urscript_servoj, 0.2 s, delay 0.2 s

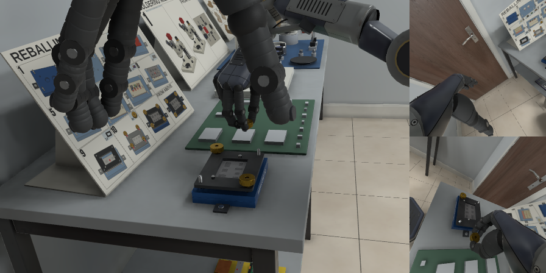R joints -9 15 33 89 29 -100 -83, 437 -207 81, 0 -1 -100, 42 91 -1, 16, tips 16 30 124, 24 61 126, 6 60 125, -10 43 56, -22 42 51. L joints -36 76 81 135 -47 -107 -85, 362 289 303, 0 0 -100, -100 0 0, 96, tips 15 12 123, 21 -106 124, 4 -106 125, -13 -107 122, -28 -104 102. Torso joints 640. Base. Camera 272 521 390, 30 -86 -41, -95 -29 -9
servoj([-0.1492, 0.2670, 0.5689, 1.5611, 0.5042, -1.7405, -1.4435]) # right
rq_move(213) # right
set_thumb([0.016, 0.030, 0.124]) # right
set_index([0.024, 0.061, 0.126]) # right
set_middle([0.006, 0.060, 0.125]) # right
set_ring([-0.010, 0.043, 0.056]) # right
set_little([-0.022, 0.042, 0.051]) # right
servoj([-0.6366, 1.3180, 1.4072, 2.3591, -0.8274, -1.8738, -1.4866]) # left
rq_move(0) # left
set_thumb([0.015, 0.012, 0.123]) # left
set_index([0.021, -0.106, 0.124]) # left
set_middle([0.004, -0.106, 0.125]) # left
set_ring([-0.013, -0.107, 0.122]) # left
set_little([-0.028, -0.104, 0.102]) # left
set_torso([0.640])
set_base([0.000, 0.000, 0.0000])

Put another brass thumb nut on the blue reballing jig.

servoj([-0.3615, 0.3860, 0.4833, 1.4141, 0.4594, -1.6439, -1.3569]) # right
rq_move(252) # right
set_thumb([0.018, 0.047, 0.118]) # right
set_index([0.022, 0.050, 0.122]) # right
set_middle([0.006, 0.054, 0.122]) # right
set_ring([-0.011, 0.042, 0.056]) # right
set_little([-0.021, 0.041, 0.051]) # right
servoj([-0.6353, 1.3196, 1.4037, 2.3596, -0.8306, -1.8764, -1.4868]) # left
set_base([0.000, 0.000, -0.0001])
